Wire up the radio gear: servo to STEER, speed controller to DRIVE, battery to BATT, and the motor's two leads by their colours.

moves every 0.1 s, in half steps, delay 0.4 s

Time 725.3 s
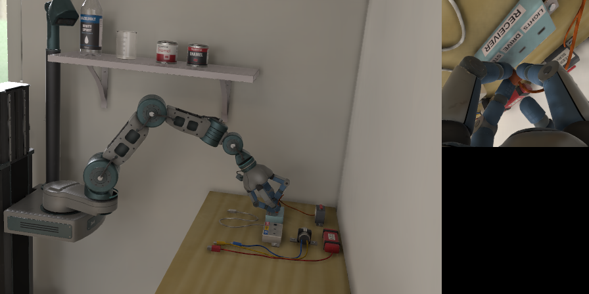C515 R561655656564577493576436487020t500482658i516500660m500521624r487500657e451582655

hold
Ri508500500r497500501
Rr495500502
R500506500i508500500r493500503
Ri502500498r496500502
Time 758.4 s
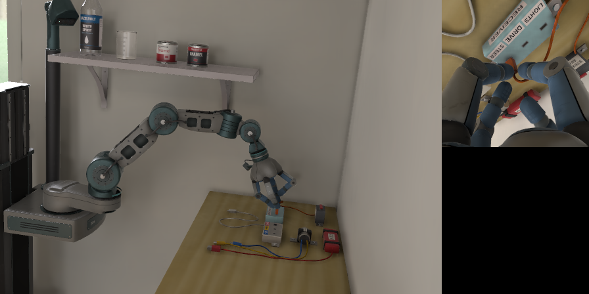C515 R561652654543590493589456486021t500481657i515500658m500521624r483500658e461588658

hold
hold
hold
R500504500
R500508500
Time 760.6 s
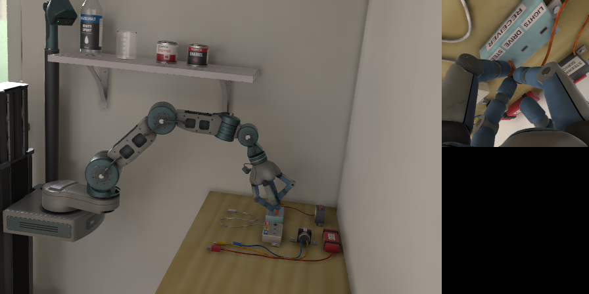C515 R561654655546589493588454486024t500478657i509500657m500521624r490500657e461588658

Ri500500499r503500499
hold
Ri498500498
R500506504i496500498
Rt500489500i508500500r492500500
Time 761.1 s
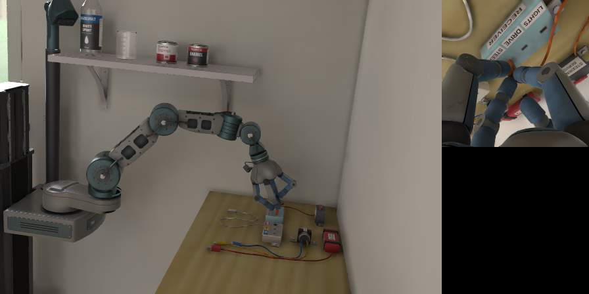C515 R561653655544590493589456486024t500478657i511500658m500521624r491500657e462589658

hold
Rt500492500i508500500r492500500
Ri507500500r492500500
R500502496i504500500r492500499
Rr493500500
R500500498r497500501
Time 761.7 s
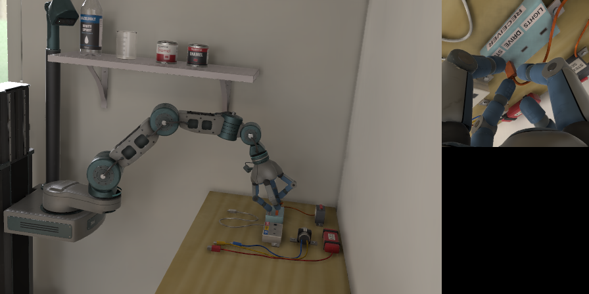C515 R562654656543590493589456486034t500468657i518500657m500521624r485500657e462589658

hold
Rr501500501
hold
hold
R486492503
R469484507500500502500
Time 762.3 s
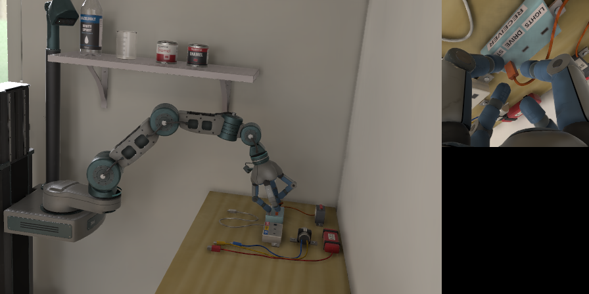C515 R561654655543590493589456486034t500467657i522500657m500521624r477500657e462589658

R443472512501498514500
R425466518503494526500
R414470527503492534500
R411482531504494536500e486492501
R413504535506494538500e492498501
R419520532506494538500e498500502
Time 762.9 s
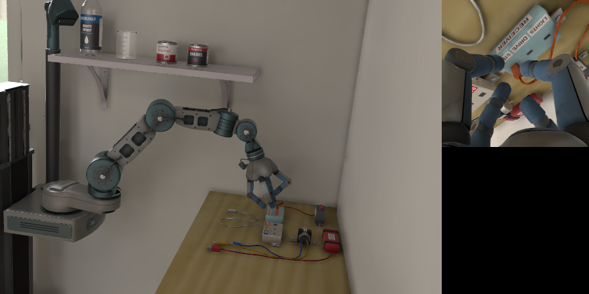C515 R553650657538593494592462487034t500467657i522500657m500521624r478500658e456584658

R442528526503494530500
R469530515502496520500
R488522505
hold
R498500500500500502500
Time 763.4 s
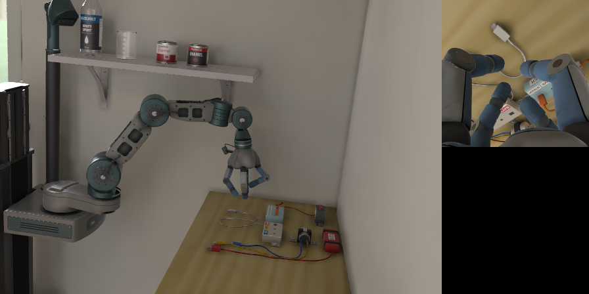C515 R530650665508600499599492492034t500467657i522500657m500521624r478500658e453582659

hold
hold
R501520506
R501538510
R503540510502500500500
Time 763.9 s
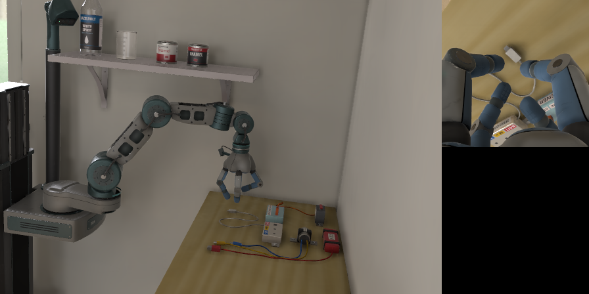C515 R527653666502600499600498493034t500467657i522500657m500521624r478500658e455583659

R503530506
R500524502
R500520502
R500516500
R498512498
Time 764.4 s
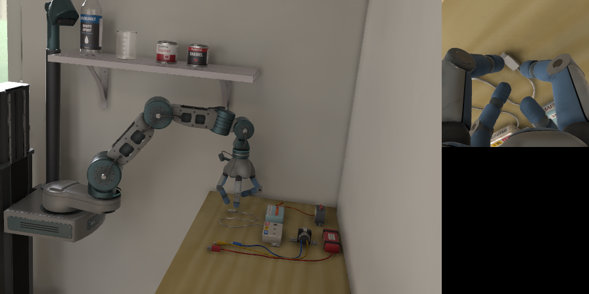C515 R528660668502600500600499493034t500467657i522500657m500521624r478500658e456584659

R498506500
R498504500
R498504500
R498504500
R498504500
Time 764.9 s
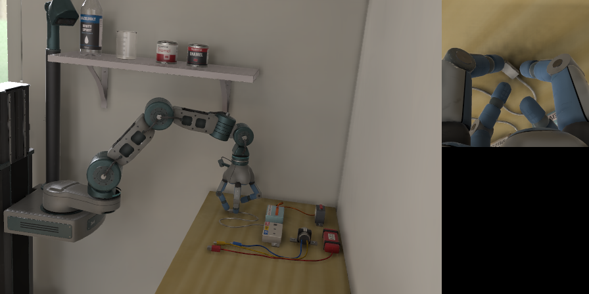C515 R528664668502600500600498493034t500467657i522500657m500521624r478500658e456585659

R498506500
hold
hold
Rt500500501
hold
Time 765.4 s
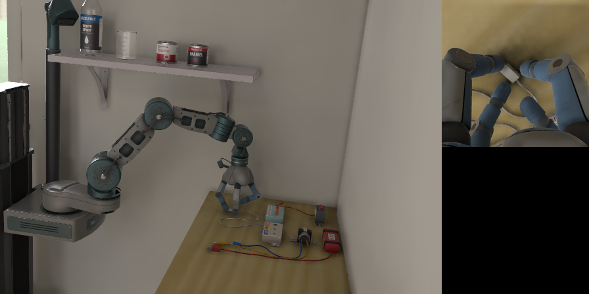C515 R527665668502600500600498493034t500467657i522500657m500521624r478500658e456585659

Rt500499501i492500500r508500500
hold
Rt500498500i492500500r508500500
Ri495500500r505500500
Ri494500499r506500499
Ri491500498r509500498
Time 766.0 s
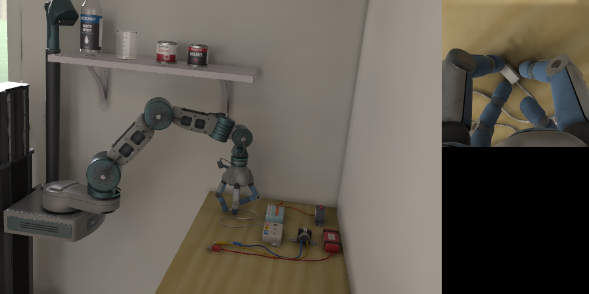C515 R527665668501600500600499493034t500468658i517500658m500521624r483500658e456585659

Rt500501500i489500497r511500497
Ri487500496r513500495
Ri485500493r515500493
R500506502r515500492
Ri488500493r514500492
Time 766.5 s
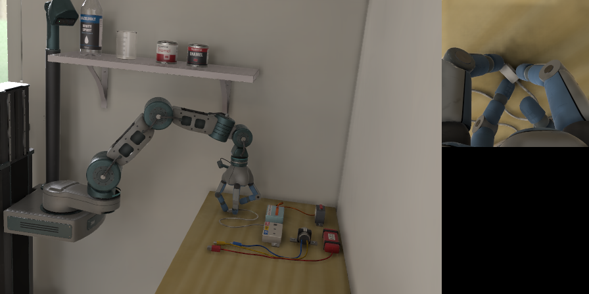C515 R527665668502600500600498493036t500466658i514500660m500521624r486500660e456585659

Ri490500494r513500493
Ri492500495r513500493
R502504500r513500493
R504498500i490500494r513500492
R506492501500500498500
R512480501499500494500
R520472496499500492500
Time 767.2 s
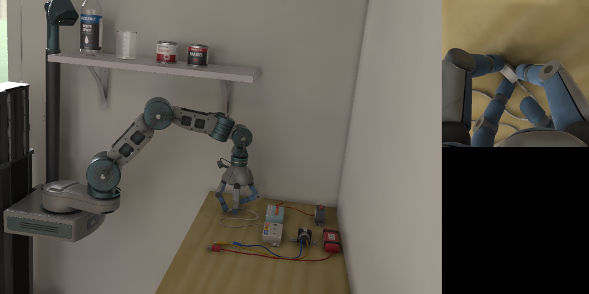C515 R527665668502600500600498493035t500467658i515500659m500521624r486500659e456585659

R529472493499500492500
R531478493499502492500
R526486495499500492500
R518492498499500494500
R510496499
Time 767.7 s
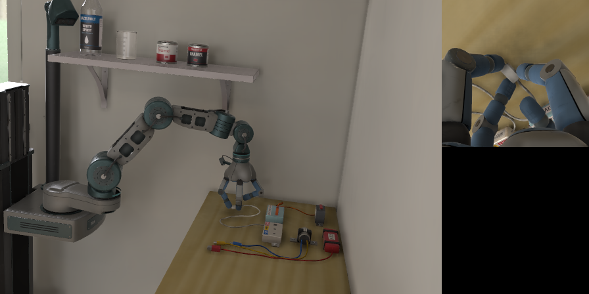C515 R532660668506600500600494493035t500467658i515500659m500521624r487500658e456585660

hold
hold
hold
Rt500515500i493500497r502500500
Ri489500496r503500500
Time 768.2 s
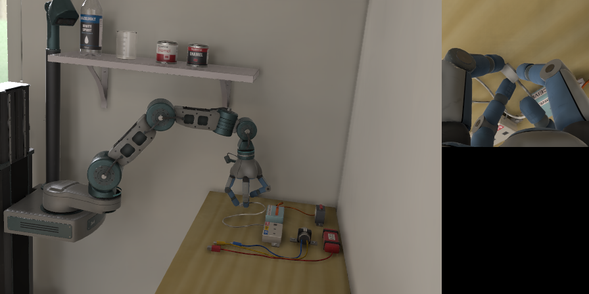C515 R536658667510599500599490493035t500467658i515500659m500521624r487500658e458586660

Rt500516499i486500495r505500499
Rt500518496i486500494r509500497
Rt500518495i486500493r513500493
Rt500512496i487500492r515500492
hold
Rt500485502i500500499r507500496
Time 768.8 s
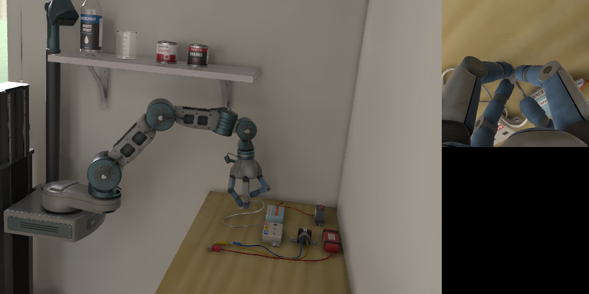C515 R536658667510599500599490493016t500486657i511500658m500521624r483500661e458586660

Rt500488499r511500494
Rt500489498i500500498r513500493
Rt500494500i496500496r515500492
Rt500499502i491500495r515500492
Rt500502502i485500493
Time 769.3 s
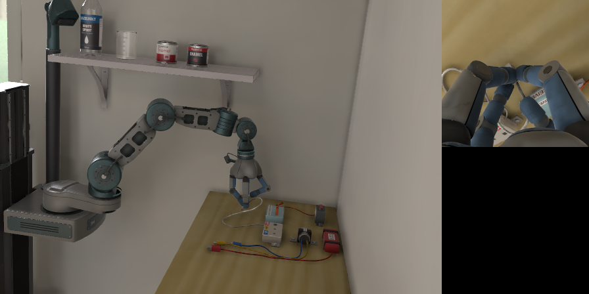C515 R536658667510599500599490493019t500483657i515500659m500521624r485500659e458586660

hold
Ri492500499r498500501
Ri492500500r498500502
hold
Ri490500498r503500499
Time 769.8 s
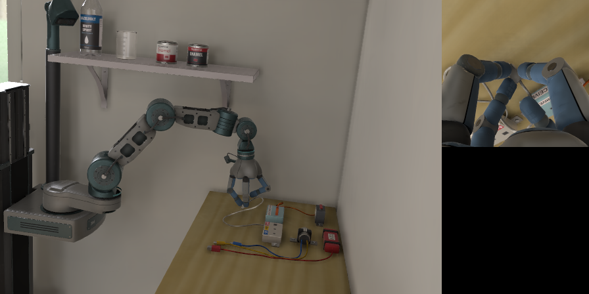C515 R536658667510599500599490493021t500481657i517500659m500521624r489500657e458586660

Ri486500495r508500496
Ri484500492r513500493
hold
Ri501500498r508500496
Ri504500499r513500493
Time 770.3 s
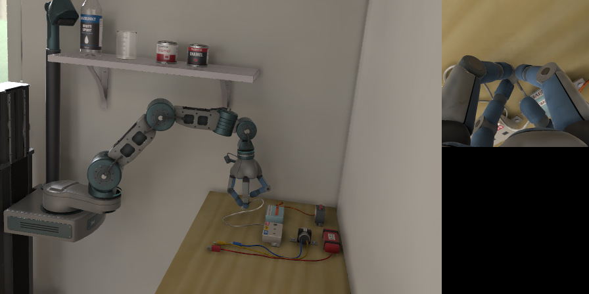C515 R536658667510599500599490493020t500481657i512500660m500521624r483500660e458586660

Ri505500499r517500491
Ri498500497r517500491
Ri488500494r515500492
Rr510500495
hold
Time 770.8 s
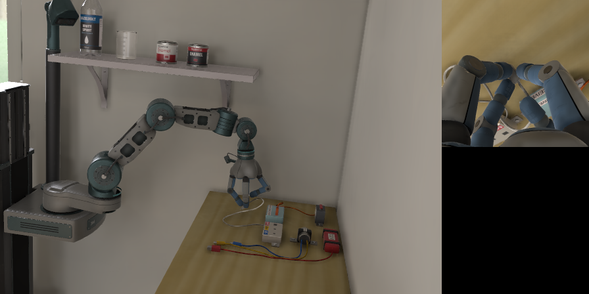C515 R536658667510599500599490493020t500481657i519500660m500521624r489500657e458586660

hold
hold
hold
Rt500497501r494500502
Rr492500503
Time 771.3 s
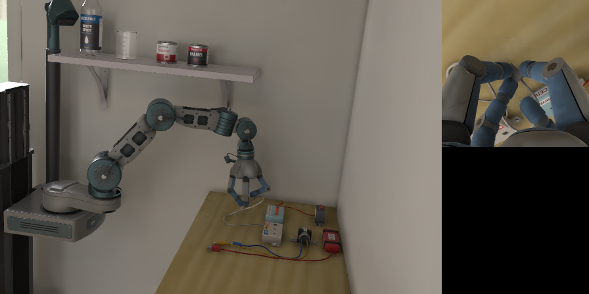C515 R536658667510599500599490493020t500481657i520500660m500521624r492500656e458586660

Rr491500503
Rr498500501
Ri494500496r507500498
Ri494500496r513500496
hold
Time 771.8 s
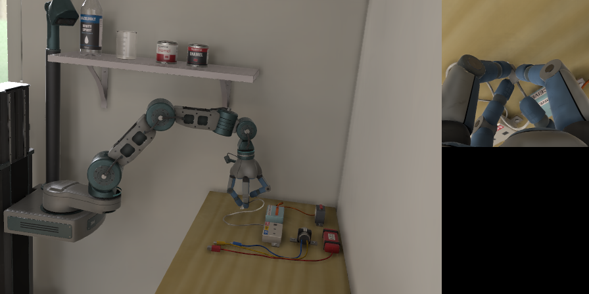C515 R536658667510599500599490493023t500479658i512500657m500521624r481500660e458586660

hold
Ri492500496r509500496
hold
hold
Ri493500496r496500499
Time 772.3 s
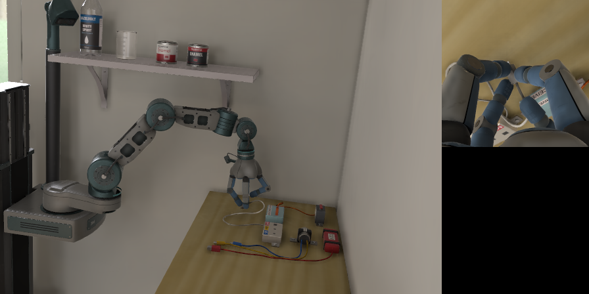C515 R536658667510599500599490493023t500479658i512500656m500521624r483500660e458586660

Rr492500500
Rr492500500
Rr497500498
Rr503500497
Rr503500498
hold
Ri498500499r501500499
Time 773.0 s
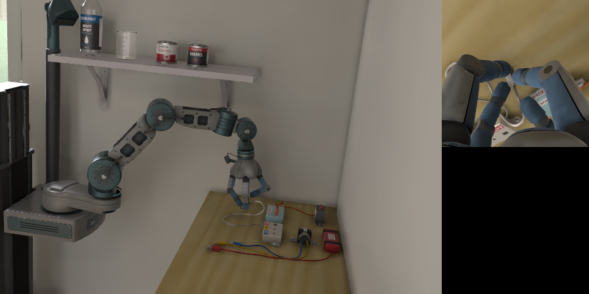C515 R536658667510599500599490493023t500479658i506500653m500521624r474500661e458586660

hold
hold
Rr511500499
Rr510500499
hold
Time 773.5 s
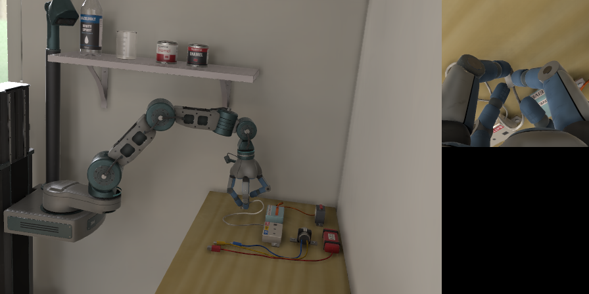C515 R536658667510599500599490493023t500479658i506500653m500521624r475500659e458586660

Ri496500498r506500498
hold
Ri495500497
hold
hold
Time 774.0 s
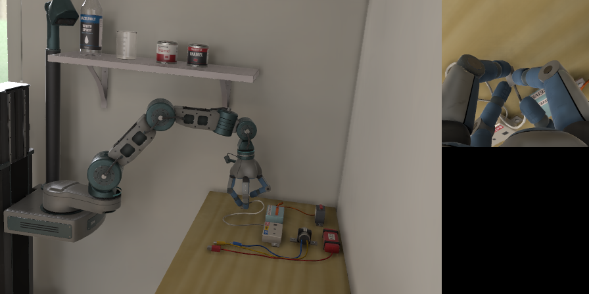C515 R536658667510599500599490493023t500479658i508500654m500521624r479500660e458586660

hold
R500508500
R500514500
R500518500
R500516500
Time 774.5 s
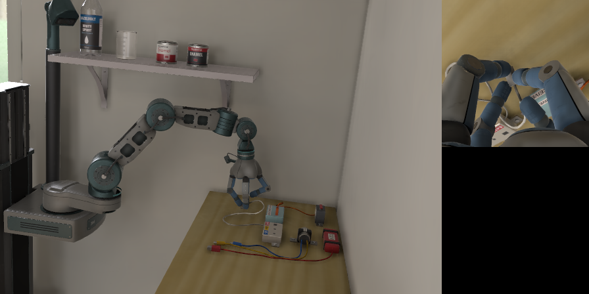C515 R536658667510599500599490493023t500479658i508500654m500521624r478500660e458586660

hold
hold
hold
hold
hold
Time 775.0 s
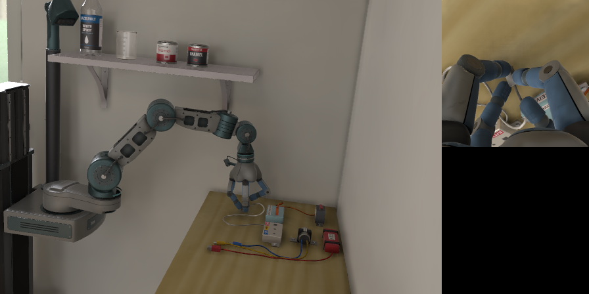C515 R536662667510599500599490493023t500479658i508500654m500521624r478500660e458586660

Ri507500502r513500496
Ri511500503
Ri512500503
Ri506500501r508500497
Ri497500499r506500498
Ri487500496
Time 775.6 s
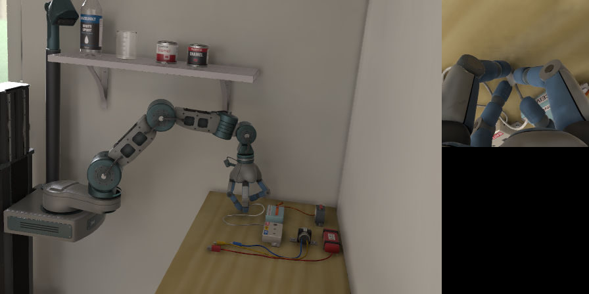C515 R536662667510599500599490493023t500479658i515500656m500521624r485500658e458586660

hold
hold
Ri492500497r507500497
Ri494500498r509500496
hold
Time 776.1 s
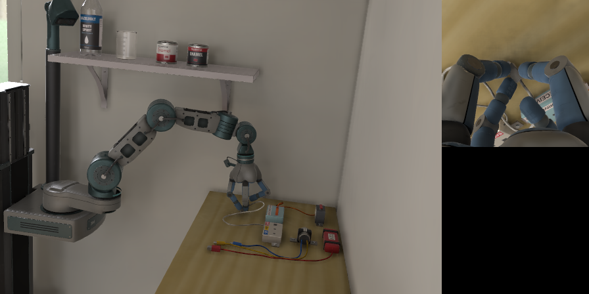C515 R536662667510599500599490493023t500479658i517500657m500521624r488500658e458586660

hold
Ri493500497r508500496
R500496500500500498500
R504486500499500494500
R510472499497500486500
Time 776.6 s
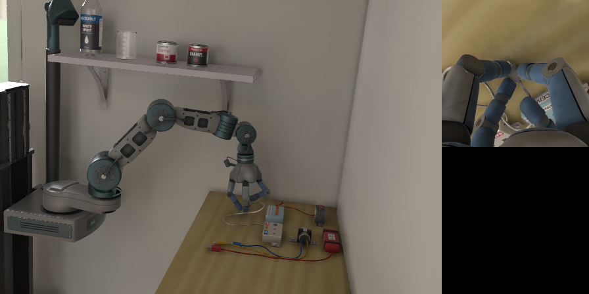C515 R536662667510599500599490493023t500479658i517500658m500521624r488500658e458586660

R522458498494498477500
R536454494493498471500
R548458493495500468500
R556470492495500468500
R560484492493498469500
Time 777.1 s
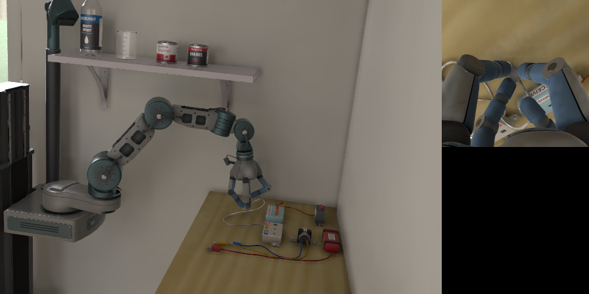C515 R539656667520598498598480494023t500479658i517500658m500521624r488500658e454583660

R563496492493498469500
R563508492493500469500
R554516493495500474500
R538516496
R522514498
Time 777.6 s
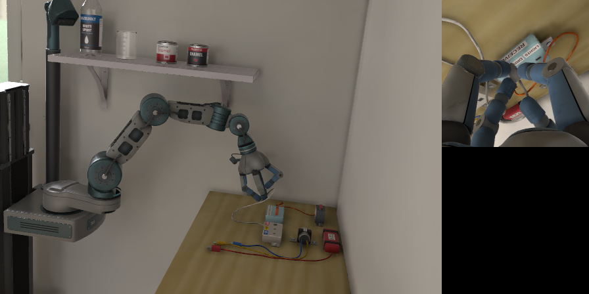C515 R554650665546588493588453496023t500479658i517500658m500521624r488500658e453582661

R510512499
R502508500
R500504498
hold
R500500500
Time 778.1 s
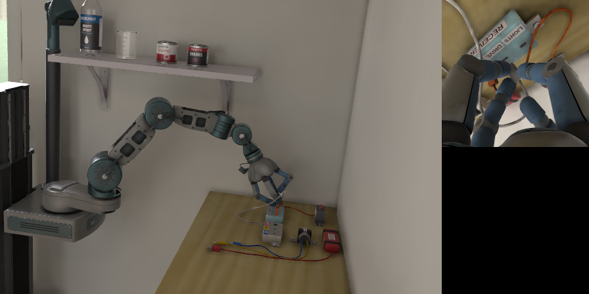C515 R563653664556583492583444498023t500479658i517500658m500521624r488500658e457585662

hold
R500500500
R500504500498502498500
R502506500498504498500
R502506502
R500504500
R498506498
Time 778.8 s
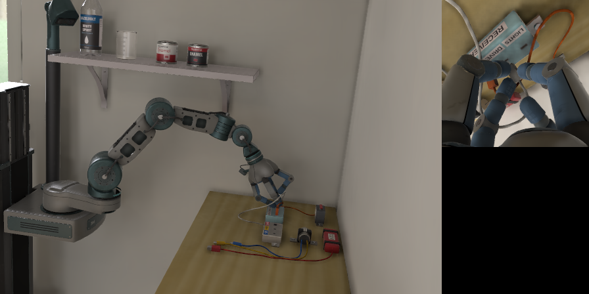C515 R563654663556582491582444497023t500479658i517500658m500521624r488500658e457585662

hold
hold
hold
R500504500
R498506500
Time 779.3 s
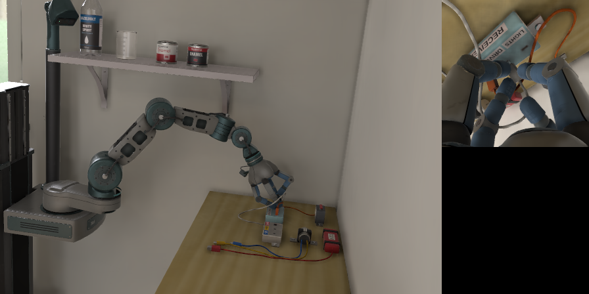C515 R563655664557582490582443496023t500479658i517500658m500521624r488500658e457585662

R496506500500500504500
R496504500501500506500
R496504500501500508500
R496504500501500508500
hold
hold
